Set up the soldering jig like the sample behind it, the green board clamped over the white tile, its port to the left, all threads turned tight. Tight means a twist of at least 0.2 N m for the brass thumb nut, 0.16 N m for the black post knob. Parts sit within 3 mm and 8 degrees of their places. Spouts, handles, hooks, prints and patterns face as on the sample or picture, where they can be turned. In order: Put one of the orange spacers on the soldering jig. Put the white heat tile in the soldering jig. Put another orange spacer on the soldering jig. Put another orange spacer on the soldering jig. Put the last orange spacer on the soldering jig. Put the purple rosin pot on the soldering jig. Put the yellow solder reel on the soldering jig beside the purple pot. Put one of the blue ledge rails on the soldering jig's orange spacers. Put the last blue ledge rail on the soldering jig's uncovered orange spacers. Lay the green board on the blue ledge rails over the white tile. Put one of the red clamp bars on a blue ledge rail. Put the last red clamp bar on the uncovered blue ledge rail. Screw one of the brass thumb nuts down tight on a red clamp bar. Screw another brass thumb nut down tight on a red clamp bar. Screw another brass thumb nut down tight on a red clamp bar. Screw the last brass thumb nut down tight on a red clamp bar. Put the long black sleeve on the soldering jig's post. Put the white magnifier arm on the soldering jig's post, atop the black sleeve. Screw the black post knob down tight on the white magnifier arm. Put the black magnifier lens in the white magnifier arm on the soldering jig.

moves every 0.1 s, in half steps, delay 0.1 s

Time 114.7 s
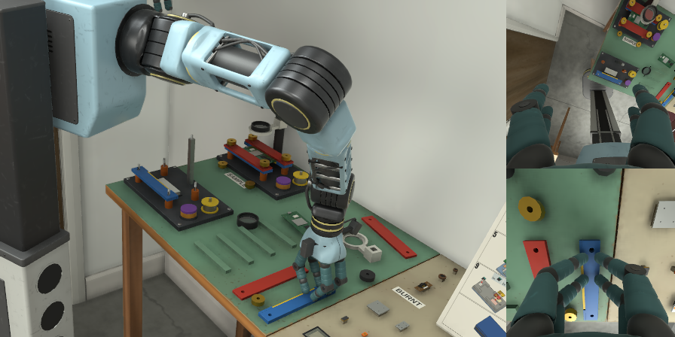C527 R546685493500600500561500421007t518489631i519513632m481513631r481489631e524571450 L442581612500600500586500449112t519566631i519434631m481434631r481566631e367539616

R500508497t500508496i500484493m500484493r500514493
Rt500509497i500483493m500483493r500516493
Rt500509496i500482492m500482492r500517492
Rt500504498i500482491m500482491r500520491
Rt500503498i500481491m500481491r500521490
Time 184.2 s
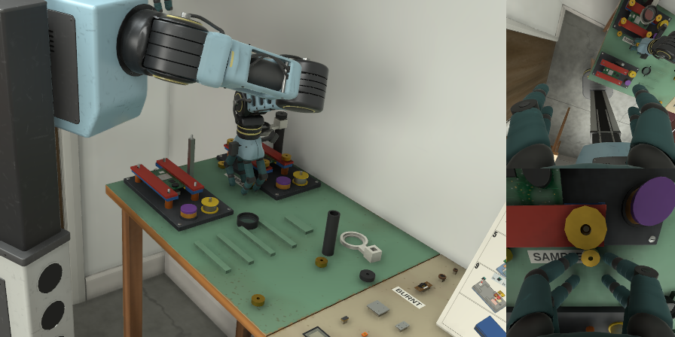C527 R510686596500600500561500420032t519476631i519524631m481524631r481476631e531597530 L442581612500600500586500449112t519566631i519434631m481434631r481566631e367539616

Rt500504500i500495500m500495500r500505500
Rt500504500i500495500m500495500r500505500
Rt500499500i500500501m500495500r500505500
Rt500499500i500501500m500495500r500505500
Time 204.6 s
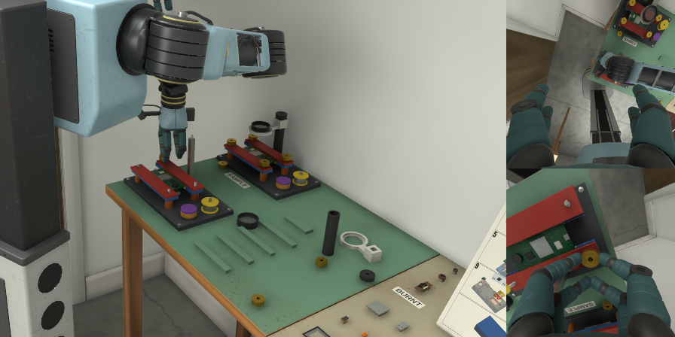C527 R463674604500600499479500598019t519483630i519517630m481506626r481495626e512590553 L442581612500600500586500449112t519566631i519434631m481434631r481566631e367539616

R494498475500646500500i500473487m500486493r500514493
R490498474500656500500t500518493m500487493
R485498478500658500500i500474487r500513493
R482498481500660500500t500517494i500475488m500488494r500512494
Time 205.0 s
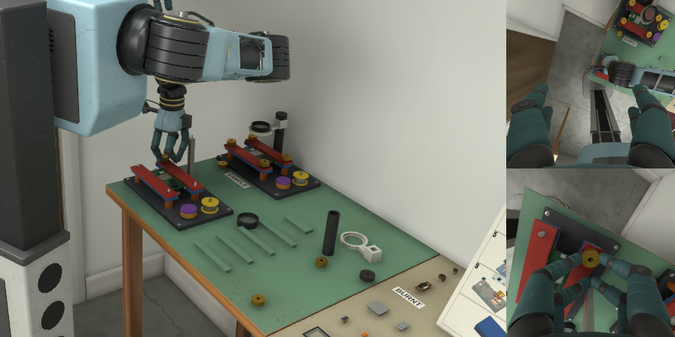C527 R463674601500600500554500584019t518483630i519517630m481506626r481495626e514592551 L442581612500600500586500449112t519566631i519434631m481434631r481566631e367539616

R478498485500658500500t500516494i500476489m500489494r500511494
R476498489500658500500t500515494i500477490m500490495r500510495
R474498495500658500500t500514495i500478491m500491496r500509496
R474498500500660500500i500479491m500492496r500508496
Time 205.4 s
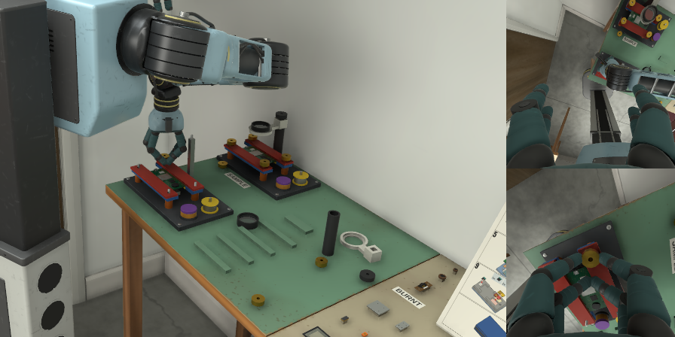C527 R459674599500600500599500514019t518483630i519518631m481506627r481495627e514595550 L442581612500600500586500449112t519566631i519434631m481434631r481566631e367539616

R475498506500660500500t500513496i500480492m500493497r500507497
R477500510500660500500t500512496i500481492m500494497r500506497
R480500515502658501500m500494498r500505498
R485500519500658500500t501510496i500483493m500496498r500504498
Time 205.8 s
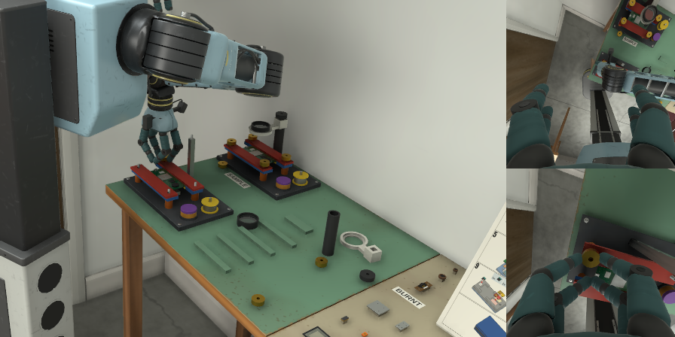C527 R456674600500600499575500433019t518483631i519518631m481506627r481494627e511599551 L442581612500600500586500449112t519566631i519434631m481434631r481566631e367539616

R491500521500658500500t501509497i500484494m500497499r500503499
R495498522500660500500i499485494m500498499r500502499
R500498523501660498500t500508497
R505500522501660498500i499485495r500502499
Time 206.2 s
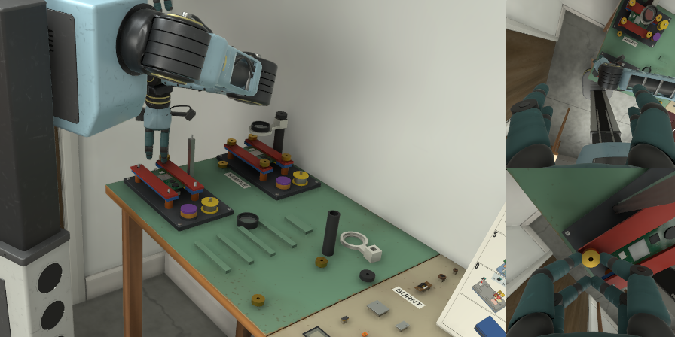C527 R454674604500600499498499400020t519483631i519518631m481507627r481494627e508603551 L442581612500600500586500449112t519566631i519434631m481434631r481566631e367539616

R511500519501658498500m500498499
R515498517500658500500
R520500513500658500500t500510497i500484494m500497498r500503498
R523500510500658500500i500483494m500496498r500504498
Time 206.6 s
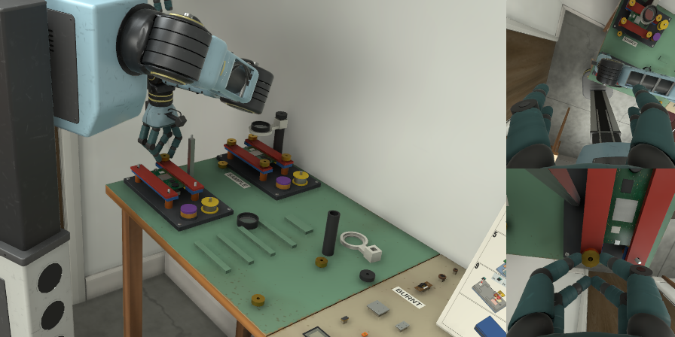C527 R456674607500600499422500437020t519482631i519518631m481507627r481494627e505607550 L442581612500600500586500449112t519566631i519434631m481434631r481566631e367539616

R525500504501658498500m500495498
R524500499501656498500i500483493r500504498e500532477
R522498495501640498500
R519500492500618500500
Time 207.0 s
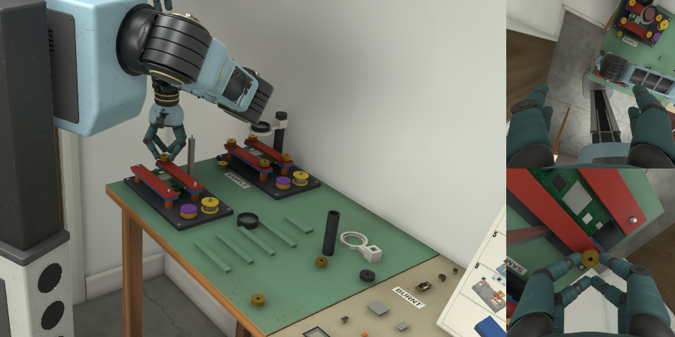C527 R459674608500600500402500517020t519482631i519517631m481507627r481494627e505611547 L442581612500600500586500449112t519566631i519434631m481434631r481566631e367539616

R512500494500578500500i500485494m500497499r500503499
hold
R502498497
Rt500510497i500486495m500498499r500503499
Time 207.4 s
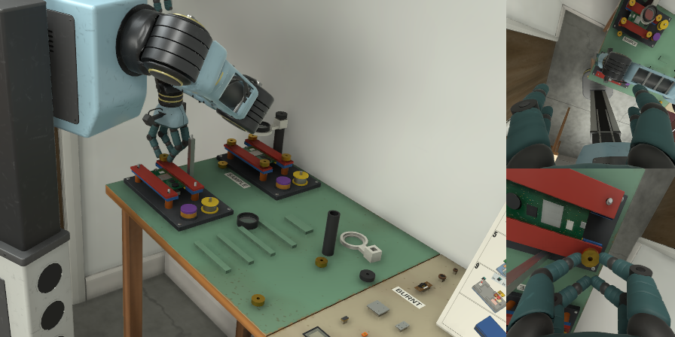C527 R461674607500600500418500557020t519482631i519517631m481507627r481494627e505614545 L442581612500600500586500449112t519566631i519434631m481434631r481566631e367539616

Rt500509497r500502499
hold
Rt500507498i500490496m500499499r500501499
Rt500502500i500496499m500499500r500501500
Rt500499500i500501500m500501500r500499500
Rt500497500i500503500m500503500r500497500
R498500499500494500500t500495499i500505499m500505500r500495500
R496500499500470500500t500493500i500507500m500512502r500488502
R490500500500440500500t500497500i500504500m500512503r500487503
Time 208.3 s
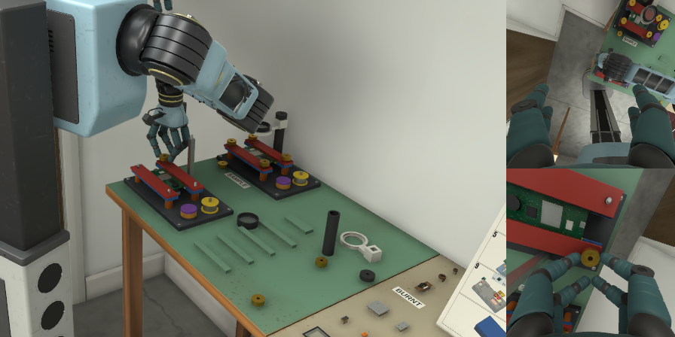C527 R461674607500600500418500557026t519479631i519521631m481510627r481491627e505614545 L442581612500600500586500449112t519566631i519434631m481434631r481566631e367539616

R484498495500402500500m500511503r500488503
R480498490500372500500m500507502
R483498486502354501500
R485500483500346500500
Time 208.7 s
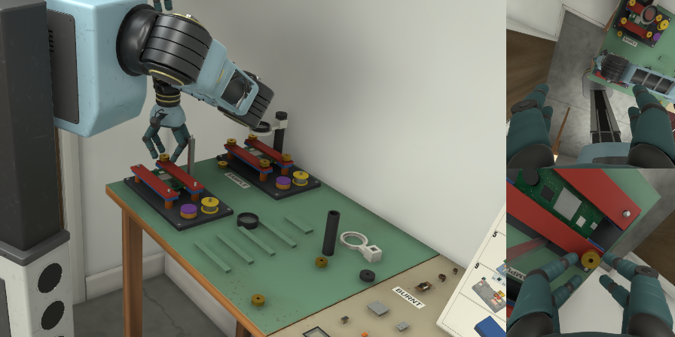C527 R459674607500600500401500517033t519476631i519524631m481522630r481478630e505612546 L442581612500600500586500449112t519566631i519434631m481434631r481566631e367539616

R490500484500342500500m500502500r500498500
R491498485500342500500
R493498487500342500500
R494498488500342500500
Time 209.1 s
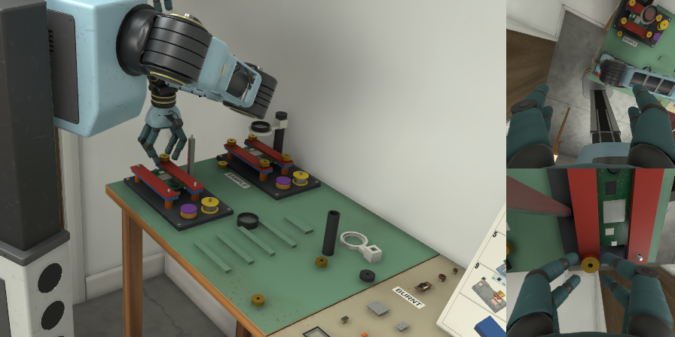C527 R457674605500600500422500437033t519476631i519524631m481524631r481476631e507608548 L442581612500600500586500449112t519566631i519434631m481434631r481566631e367539616

R497500488500342500500
R500500487500342500500
R501498488500342500500
R503498487500342500500
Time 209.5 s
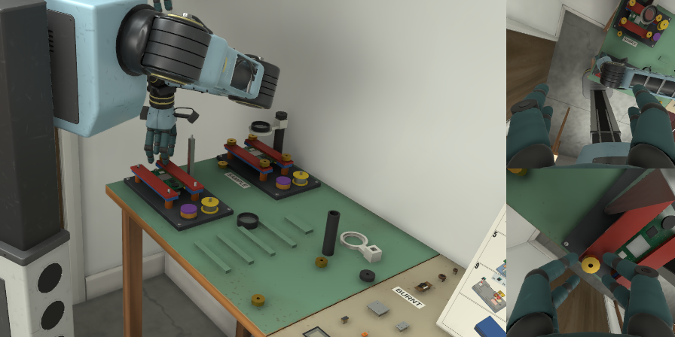C527 R457674603500600500498500400033t519476631i519524631m481524631r481476631e509604550 L442581612500600500586500449112t519566631i519434631m481434631r481566631e367539616

R504498488500342500500
R509498489500340500500
R510500490500340500500
R511498493500342500500
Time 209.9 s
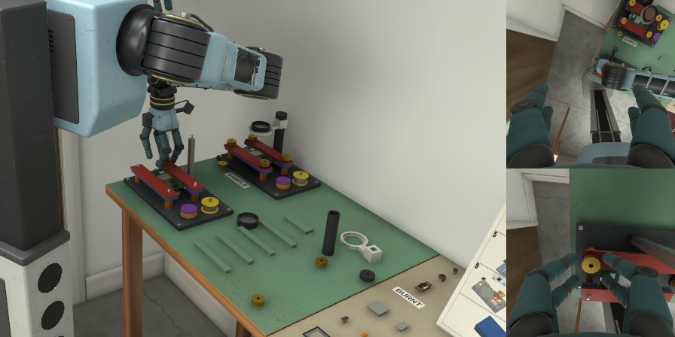C527 R457674602500600500575500433033t519476631i519524631m481524631r481476631e511600551 L442581612500600500586500449112t519566631i519434631m481434631r481566631e367539616

R511498496500342500500
R511498499500342500500
R512500501500342500500
R510500503500342500500
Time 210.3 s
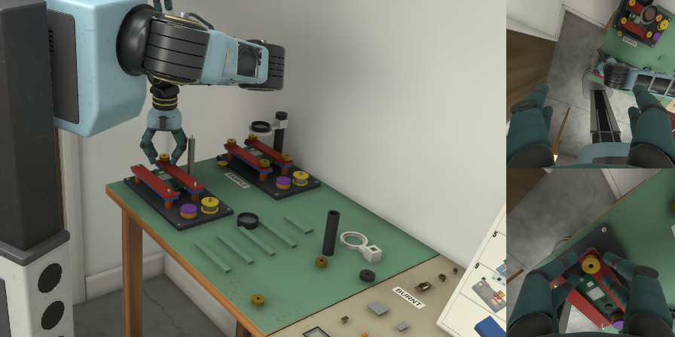C527 R459674601500600500599500514033t519476631i519524631m481524631r481476631e512596551 L442581612500600500586500449112t519566631i519434631m481434631r481566631e367539616

R513498503500342500500
R515498504500340500500
R517498508500340500500
R516500512500344500500t500505500i500496500m500496500r500504500
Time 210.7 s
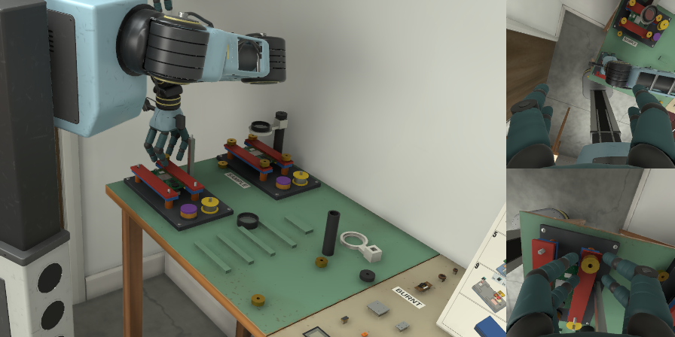C527 R461674602500600500554500584033t519476631i519524631m481524631r481476631e513592552 L442581612500600500586500449112t519566631i519434631m481434631r481566631e367539616

R512498514500362500500
R507498513500384500500t500505500i500496500m500496500
R503498510500424500500i500496500m500496500r500504500
Rt500499500i500496500m500496500r500504500
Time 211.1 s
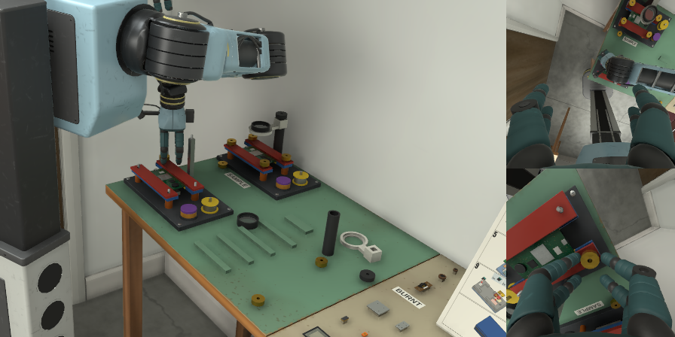C527 R463674604500600500479500598026t519480631i519521631m481521631r481479631e512590553 L442581612500600500586500449112t519566631i519434631m481434631r481566631e367539616

Rt500499500i500496501m500496501
R500500497500500500500t500505499i500495499m500495499r500504499
R501500493500528500500t500514496i500484494m500484494r500515494
R503500487500560500500t500521491i500473486m500475486r500525487
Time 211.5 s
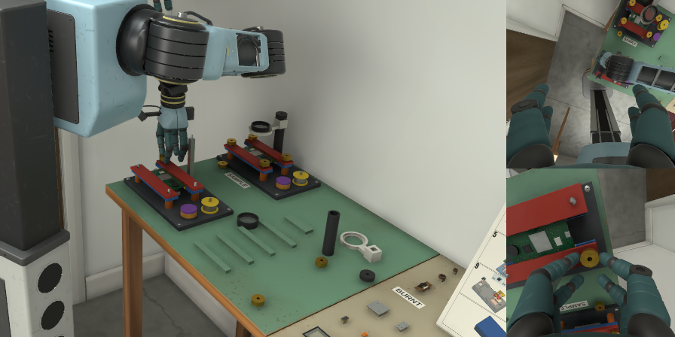C527 R463674605500600500462500593023t519479631i519518631m481517631r481483631e511590554 L442581612500600500586500449112t519566631i519434631m481434631r481566631e367539616

R502498481500598500500t500521490i500471484m500476486r500525486
R500498477500628500500t500520492i500472486m500485492r500516492
R494498475500646500500t500518493i500474488m500488495r500512495
R490498474500656500500i500475488m500489495
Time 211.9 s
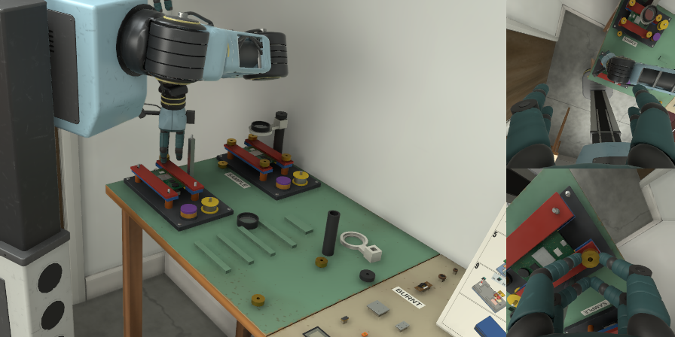C527 R463674603500600500504500600018t519483630i519517631m481505626r481494626e513591552 L442581612500600500586500449112t519566631i519434631m481434631r481566631e367539616

R485498478500658500500t500517494i500476489m500490495r500510495
R481498480500660500500t500515495i500478491m500491496r500509496
R478498485500658500500t500513496i500480492m500493497r500507497
R475500490500660500500t500512496i500482493m500495498r500505498
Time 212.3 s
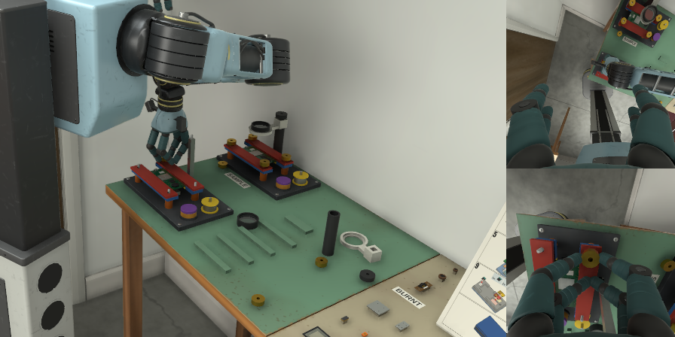C527 R462674600500600500578500563019t518483631i519518631m481505627r481494627e514593551 L442581612500600500586500449112t519566631i519434631m481434631r481566631e367539616

R475500496500660500500t500510497i500484494m500497499r500503499
R474500500500660500500t500509497i500486495m500499500r500501500
R475500506500658500500t500508498i500488496m500501500r500499500
R477500510500658500500t500507498i500490497m500502501r500498501
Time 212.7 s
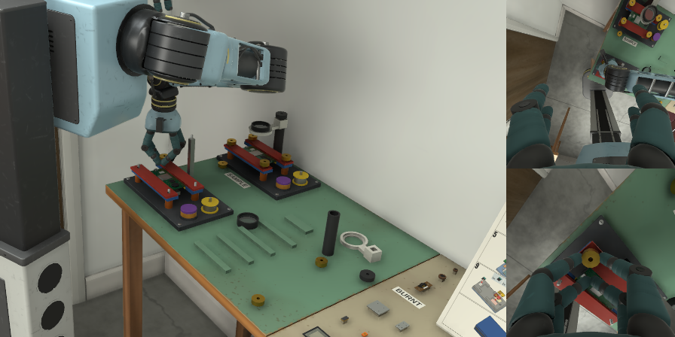C527 R458674599500600500598500481020t518482631i519518631m481506628r481493627e513597550 L442581612500600500586500449112t519566631i519434631m481434631r481566631e367539616

R480500515500658500500t500506499i500491497m500503501r500497501
R485500519500658500500t501505499i500491497m500503501r500497501
R491500521500660500500i500492498m500503501r500497501
R495500522500660500500t500504499i499493498m500503501r500497501
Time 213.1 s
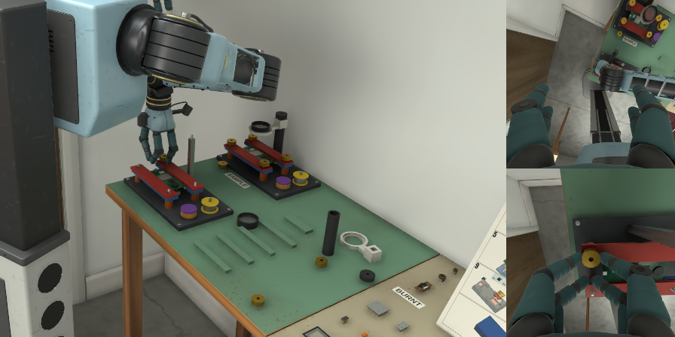C527 R455674601500600500549500413020t518483631i519519631m481509628r481491628e509601551 L442581612500600500586500449112t519566631i519434631m481434631r481566631e367539616

R500500523501660498500t500503499m500503501r500497501
R505500522501658498500i499494498m500503501r500497501
R511500519501658498500
R515500517502658501500t500505499i499491498m500499500r500501500
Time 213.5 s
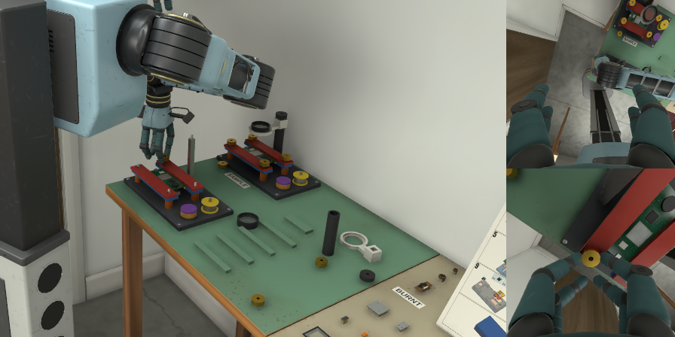C527 R454674605500600500465500406021t519482632i519519631m481512629r481488629e506605551 L442581612500600500586500449112t519566631i519434631m481434631r481566631e367539616

R520500513502658501500t500506498i499489496m500497499r500503499
R523500510500658500500t500507497i499488496m500495498r500505498
R525500504500660500500i499490497m500497499r500503499
R524500499500656500500t500506498i499491497m500499500r500501500e497532478
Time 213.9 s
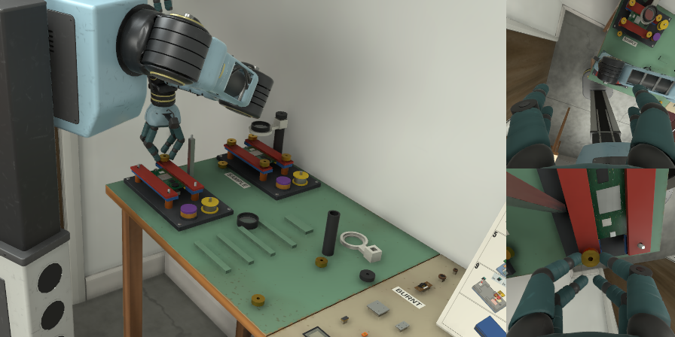C527 R457674608500600500406500465020t519482631i519518631m481510629r481489629e505609549 L442581612500600500586500449112t519566631i519434631m481434631r481566631e367539616

R522500495500640500500t500508498i499488496m500499499r500501499
R516500492500616500500t500509497i499486495m500497498r500503498
R511500493500578500500i499486495
Ri499487495m500498499r500502499
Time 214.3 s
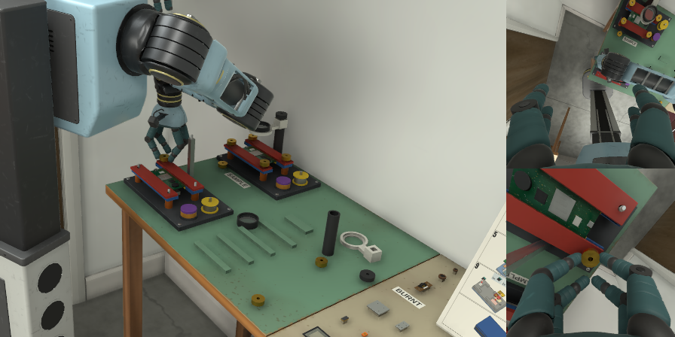C527 R461674608500600500409500542020t519482631i519518631m481508628r481491628e505614545 L442581612500600500586500449112t519566631i519434631m481434631r481566631e367539616

Ri499486495r500502500
Rt500510496i499485494m500497499r500503499
Rt500511496i499485494
Ri499485494
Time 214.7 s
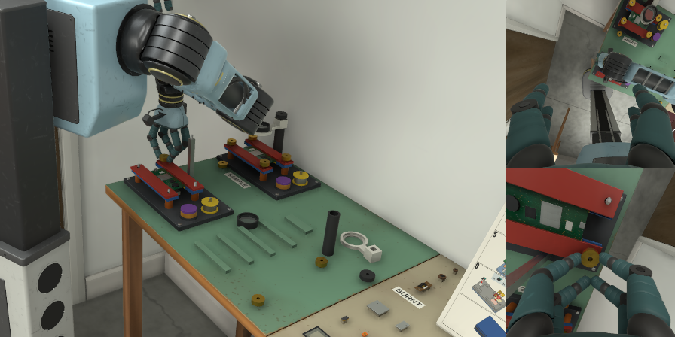C527 R461674607500600500418500558021t518481631i519518631m481507627r481493627e505615544 L442581612500600500586500449112t519566631i519434631m481434631r481566631e367539616

Rt500508498i499489496m500498499
Rt500503499i500496499m500499500r500501500
Rt500499500i500501500m500501500r500499500
Rt500497500i500503500m500504500r500497500
R498498499501494498500t500495500i500505500m500506500r500495500
R496498499501470498500t500494500i500507500m500512502r500488502
R490494500500440500500t500496500i500504500m500512503r500487503
R485488496500402500500t500499500m500511503r500489503
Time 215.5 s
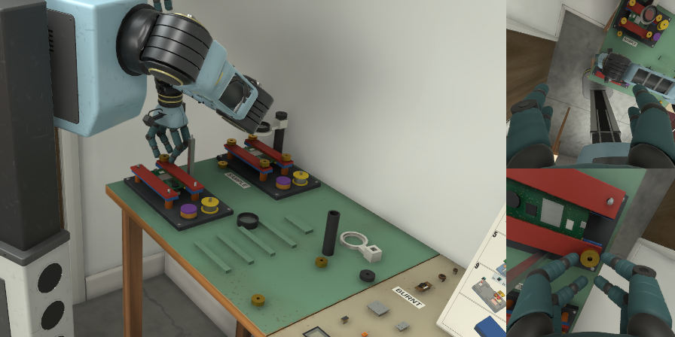C527 R461674607500600500414500551032t518476631i519523631m481514628r481486628e505615545 L442581612500600500586500449112t519566631i519434631m481434631r481566631e367539616

R482480491500372500500m500507502r500493502
R483478486500354500500r500496501
R485478483500346500500t500505500i500495500m500497501r500503501
R490484484500344500500t500505500
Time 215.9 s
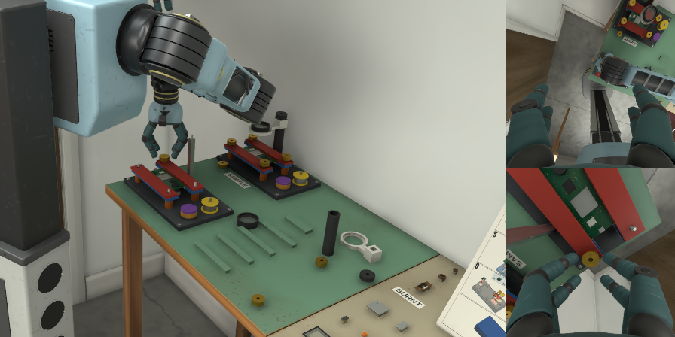C527 R458672607500600500401500486033t518475631i519524631m481523631r481477631e506611547 L442581612500600500586500449112t519566631i519434631m481434631r481566631e367539616

R493490487500342500500t500505500i500495500
R493496487500342500500t500505500i500495500m500496500r500505500
R494498488500342500500t500504498i500494498m500494498r500506498
R496498486500342500500t500512495i500482493m500481493r500519493
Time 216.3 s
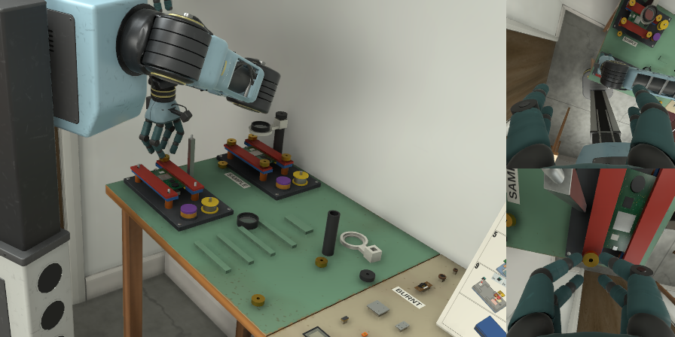C527 R457670605500600500446500416020t518482631i519518631m481518631r481482631e509606549 L442581612500600500586500449112t519566631i519434631m481434631r481566631e367539616

R497498488500342500500t500504499i500494498m500494498r500506498
R500500487500342500500t500509497i500487495m500487495r500513495
R504500488500342500500t500495503i500508504m500508504r500491504
R507500488500342500500
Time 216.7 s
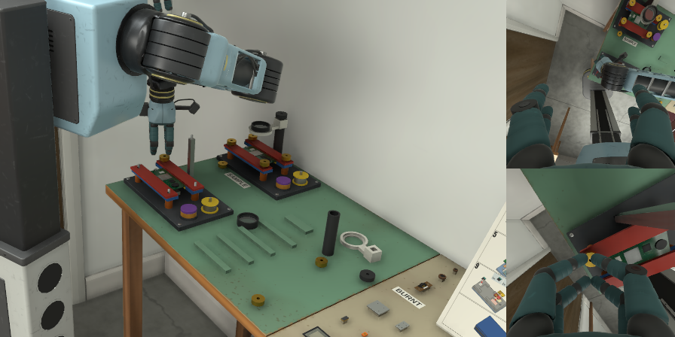C527 R457670603500600500529500404000t518490628i519507627m481507627r481493627e510601550 L442581612500600500586500449112t519566631i519434631m481434631r481566631e367539616

R509498489500342500500
R509498492500342500500m500505501
R511498493500340500500r500498500
R511498496500340500500
